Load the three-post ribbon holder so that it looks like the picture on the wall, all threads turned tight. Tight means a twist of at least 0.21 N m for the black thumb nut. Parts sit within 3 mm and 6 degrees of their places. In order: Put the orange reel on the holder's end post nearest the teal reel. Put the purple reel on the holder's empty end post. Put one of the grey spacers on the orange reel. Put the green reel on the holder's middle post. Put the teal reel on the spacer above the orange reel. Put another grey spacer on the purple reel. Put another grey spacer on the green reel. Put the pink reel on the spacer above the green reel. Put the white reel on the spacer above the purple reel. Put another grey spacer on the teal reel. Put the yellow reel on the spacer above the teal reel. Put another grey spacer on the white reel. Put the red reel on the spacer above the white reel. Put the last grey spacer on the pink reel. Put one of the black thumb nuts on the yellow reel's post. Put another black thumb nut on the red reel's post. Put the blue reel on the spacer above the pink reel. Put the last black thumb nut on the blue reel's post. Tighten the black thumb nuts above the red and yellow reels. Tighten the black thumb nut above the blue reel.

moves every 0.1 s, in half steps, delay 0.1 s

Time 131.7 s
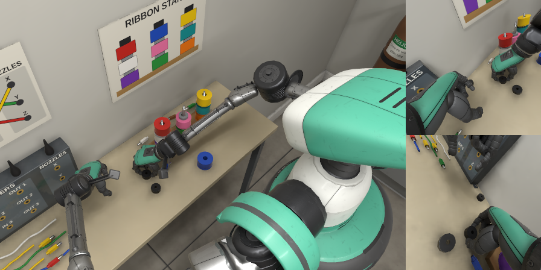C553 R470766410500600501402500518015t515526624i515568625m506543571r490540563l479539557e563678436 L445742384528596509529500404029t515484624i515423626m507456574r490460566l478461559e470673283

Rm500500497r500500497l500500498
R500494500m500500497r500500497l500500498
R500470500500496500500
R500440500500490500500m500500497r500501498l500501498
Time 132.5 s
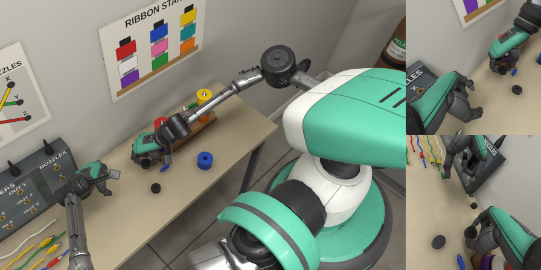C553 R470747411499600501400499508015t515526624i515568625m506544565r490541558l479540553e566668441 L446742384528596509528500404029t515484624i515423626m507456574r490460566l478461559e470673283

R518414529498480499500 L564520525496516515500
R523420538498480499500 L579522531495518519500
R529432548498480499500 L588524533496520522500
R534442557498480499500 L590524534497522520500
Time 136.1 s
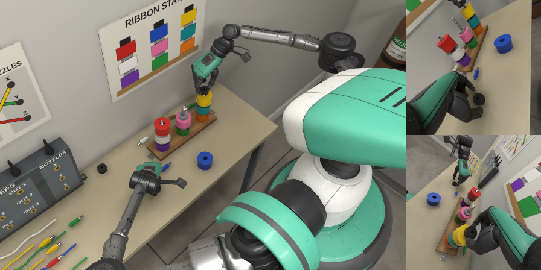C553 R517727476499600501419500441016t515526624i515568625m506544564r490541557l478541552e611668461 L480764396500600498499498400027t515483624i515425626m507456574r490460566l478461559e469683295

R500508500 L500518500t499500500i500501500m499500500r500499500l501500501
L500506500t500500501r500500501l500500501
Lm500500502
Lt500498500i499503500
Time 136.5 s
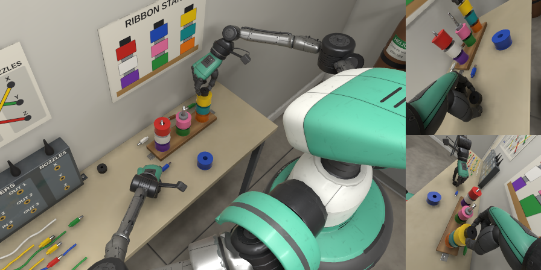C553 R517728476499600501419500441016t515526624i515568625m506544564r490541557l478541552e611669461 L480767396500600499499499400024t515481625i515427625m506456574r490460566l479461559e469685296

Lt500494500i500505500
Lt500493500i500505500
Li500506500
Lt500498499i500502499
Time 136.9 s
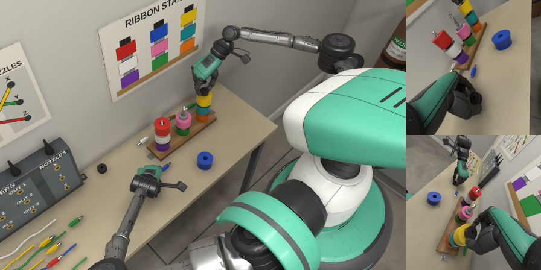C553 R517728476499600501419500441016t515526624i515568625m506544564r490541557l478541552e611669461 L480767396500600499499499400017t515476625i515431626m506456574r490460566l479461560e469685295

Lt501495498i501506498m500500498r500500498l500500499
Lt501493498i501507498m500500497r500500497l501500497
Lm500500497r500500497
Lt500493499m500500497r500500497l501499497
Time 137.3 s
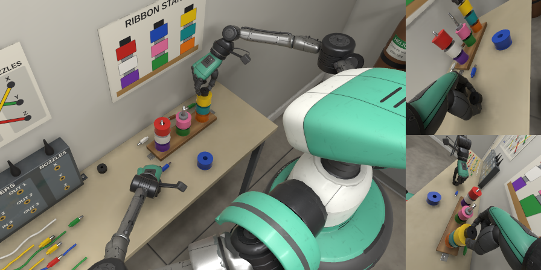C553 R517728476499600501419500441016t515526624i515568625m506544564r490541557l478541552e611669461 L480767396500600499499499400016t515475624i515432625m507456572r490460564l479461558e469685295

Lm500500497r500500497
Lm500500497r500500497l500500498
R500500500500508500500 Lm500500497r500500497l500500498
R500500500500540500500e533484503
R500500500500576500500 Lm500500497r500499498l500499498e498494503
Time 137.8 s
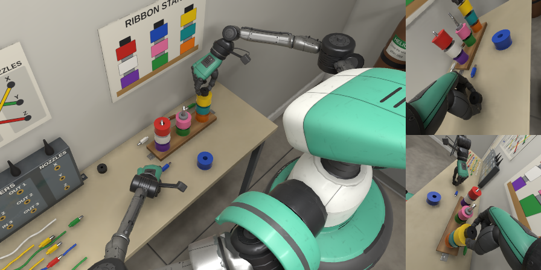C553 R517728476499600501418500443016t515526624i515568625m506544564r490541557l478541552e611669461 L480767396500600499499499400016t515475624i515432625m507456568r490460560l479460554e469685295

R503500500500590500500
R501500498500584500500
R501502498500578500500 Lm500499499r500499499
R500502500500578500500
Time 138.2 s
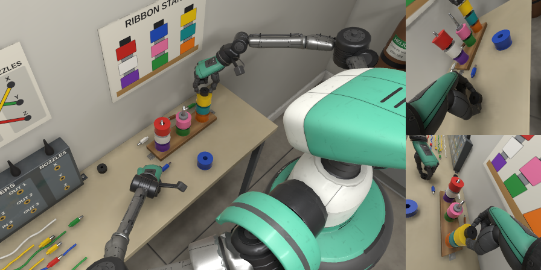C553 R517728476500600501400500494016t514526624i515568625m506544564r490541557l478541552e621663461 L480767396500600499499499400016t515475624i515432625m507456565r490459558l478459553e469684296

R498502499500578500500
R500500500500578500500
R500500500500588500500
R500500500500604500500t503507499r500501500
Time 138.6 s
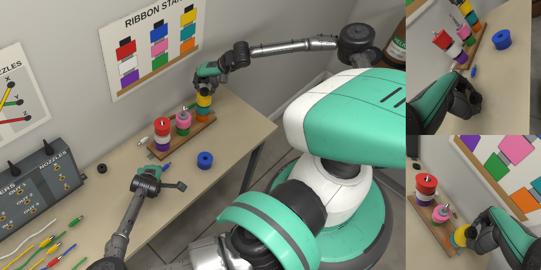C553 R517728476500600500411500546015t514526624i515568625m506544564r490541557l478541552e622659461 L480767396500600499499499400016t515475624i515432625m507455564r490459558l478459552e469684296

R499500502501614498500
R499500502501618498500e407504496
R499500502501618498500
R499500502501616498500i500495499
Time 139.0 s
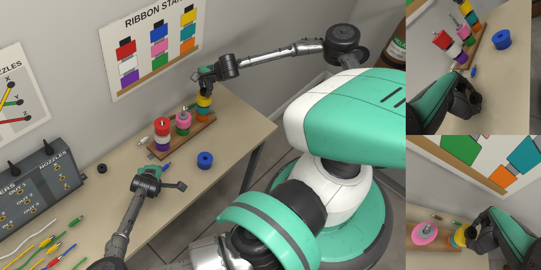C553 R517728476499600500468500595016t515525624i515568625m506544564r490542557l478541552e609661461 L480767396500600499499499400016t515475624i515432625m507455564r490459558l478459552e469684296

R498500499500586497500t501504500i500498500e418510482
R498500499500542497500t500501500i500501500
Rt501499500i501501500
Rt501498500i500502500
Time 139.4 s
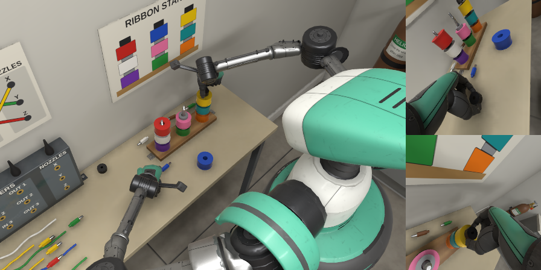C553 R517728476498600501525500597017t514524625i515568625m506544564r490542557l478541552e595662458 L480768396500600499499499400016t515475624i515432625m507455564r490459558l478459552e469684296

Rt501498500i500502500
Rt501496500i500504500
Rt500494500i500506500m500499504r500498503l500499503
Ri500506500m500500506r500497504
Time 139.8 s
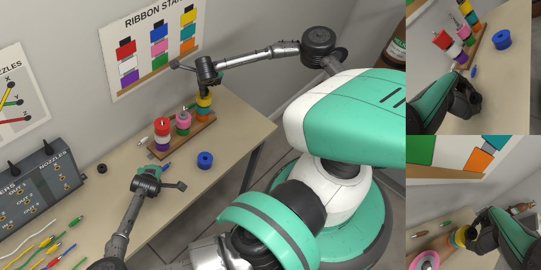C553 R517728476499600500526500597021t515522625i515571625m506544564r490542557l478541552e594662458 L480767396500600499499499400016t515475624i515432625m507455564r490459558l478459552e469684296

Rm500500506r500499506
Rm500500506l501498503
Rr500501503l501498503
Rr500500502
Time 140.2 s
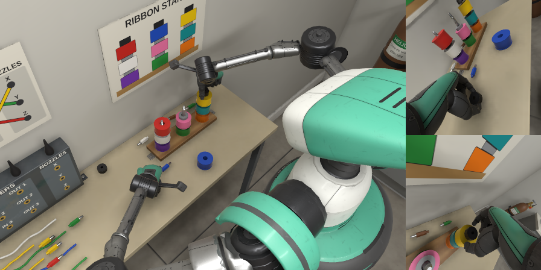C553 R517728476499600500526500597029t515517625i515577625m506544571r490540563l478539555e594662458 L480767396500600499499499400016t515475624i515432625m507455564r490459558l478459552e469684296

Rm500500501r500500502l500500502
hold
hold
R501476498502496501500l500501501
R502452494500490503500t501497500i500503500
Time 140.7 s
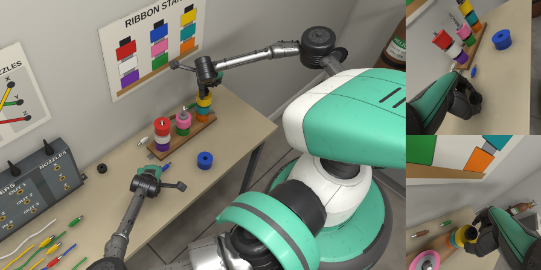C553 R517728476499600500526500597029t515516625i515577625m506544574r490540566l478538559e594662458 L480767396500600499499499400016t515475624i515432625m507455564r490459558l478459552e469684296

R502438484501482506500t501492500i500508500
R504446472499476507500t500488500i499512500
R505462458498472509500i500510500
R507484445497468508500i500505500 L500496500
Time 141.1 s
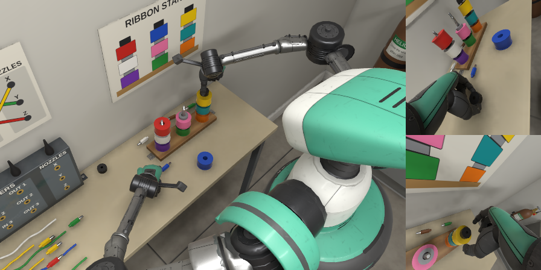C553 R517718473496600501514500599040t515509625i515585625m506544574r490540566l478539559e600658459 L480767396500600499499499400016t515475624i515432625m507455564r490459558l478459552e469684296

R506502434497466510500e536494505 L500474503500498500500
R508512428497464510500 L499448507500496500500
R508516425496462512500 L500430520500486500500
R509520423494462511500 L497428533500476500500
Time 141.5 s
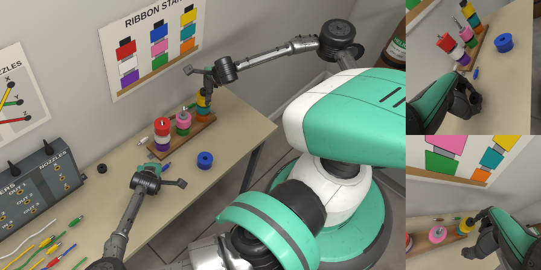C553 R518717460489599498490501600048t515504625i515590625m506544574r490540566l478539559e607657461 L480762396500600499501499400016t515475624i515432625m507455564r490459558l478459552e469682295

R508518425494462511500 L498430544500466500500
R508520428496462512500 L498434552500462500500
R507522429496464512500 L498438554500460500500
R507526432496464512500 L500438556500460500500
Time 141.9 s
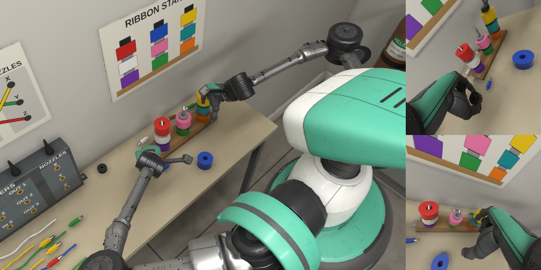C553 R519721444483598491464502593048t515504625i515590625m506544574r490540566l478539559e613660461 L479748405500600499522499403016t515475624i515432625m507455564r490459558l478459552e468681300

R507534439495462509500e523514500 L498438554500460500500e495492565
R506542449494462511500e528516499 L498438554499460502500
R505552458493464509500e528524499 L498438554499460502500
R506560466493464509500e528530496 L498438554499460502500
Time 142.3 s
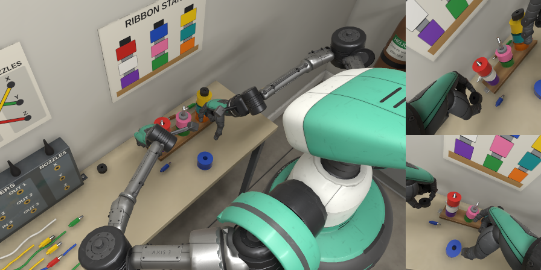C553 R520728431479596484441501580048t515504625i515590625m506544574r490540566l478539559e618664461 L478736416501600499549499413016t515475624i515432625m507455564r490459558l478459552e467680312

R503570477493464509500e525528497 L498438554500460500500
R501572486493466509500e518524496 L498438554502460501500
R502566491494472508500 L498450549500462503500
R501550498495480506500 L497466543499466502500
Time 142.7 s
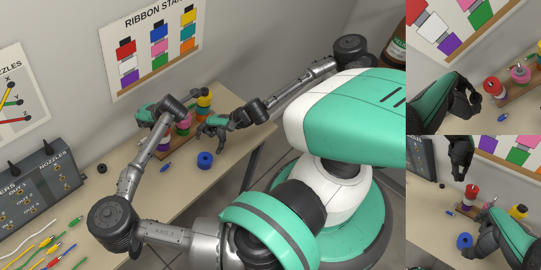C553 R521741425479594474422500563048t515504625i515590625m506544574r490540566l478539559e622669460 L478723427501600499572499431016t515475624i515432625m507455564r490459558l478459552e469677328

R502528501498488503500 L500494530500476500500
R500510503 L501518516500486500500
R500502500 L500520503
L498508499
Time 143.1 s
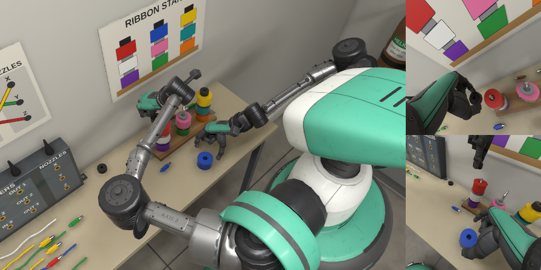C553 R521748425479593470416499554048t515504625i515590625m506544574r490540566l478539559e623672460 L478721434501600499583499445016t515475624i515432625m507455564r490459558l478459552e472677338

hold
hold
hold
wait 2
L511506511
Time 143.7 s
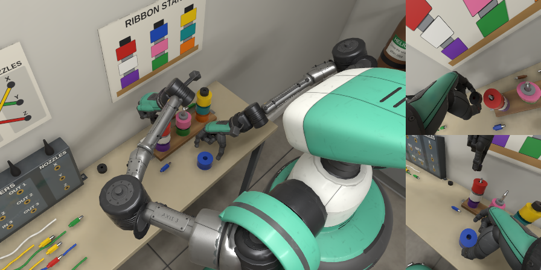C553 R521748425479593470416499555048t515504625i515590625m506544574r490540566l478539559e623672460 L478722434500600499584499445016t515475624i515432625m507455564r490459558l478459552e472677338

L522514524
L524518528
R500502503 L517516523
R498520503 L510514513
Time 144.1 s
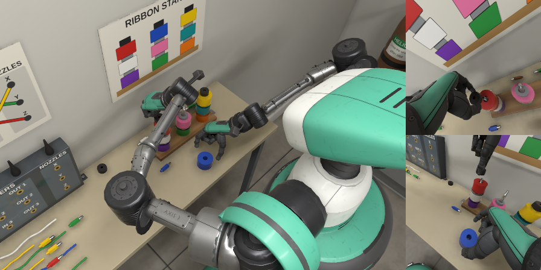C553 R521748425479593470416499555048t515504625i515590625m506544574r490540566l478539559e623672460 L481724437501600499584499445016t515475624i515432625m507455564r490459558l478459552e475678342

R496540505498500499500 L505514504
R496552502 L500514500
R498552503t500501500i500497500 L500516500
R499544502t500503500i500496500 L502516501
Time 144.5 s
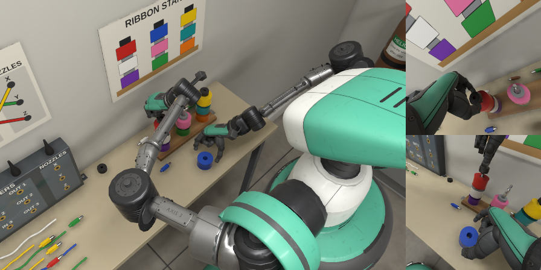C553 R520755426480593469416500555048t515504625i515590625m506544574r490540566l478539559e621675460 L482728439500600499584499445016t515475624i515432625m507455564r490459558l478459552e476680344

R502532501 L502514501
R501516498t501500500 L500508500
Rt500504500i500494500m500500499r500500499l501500499
Rt500501500i500499500m500500501r500499500l501500500
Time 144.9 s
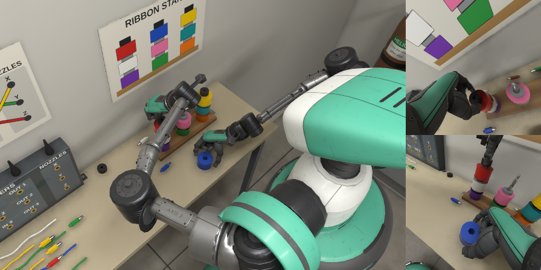C553 R520762426480593469416500555044t515506625i515586625m506544574r490540566l478539559e620680459 L482730439500600499584499445016t515475624i515432625m507455564r490459558l478459552e476681344

Rt500502500i500497500m499500500r500499500
Rt500506500i500493500m500500498r500500498l500500498
Rt500503500i500495500m500500501r500501500l500500501
R500500500t500503500i500496500m500500501l500500501
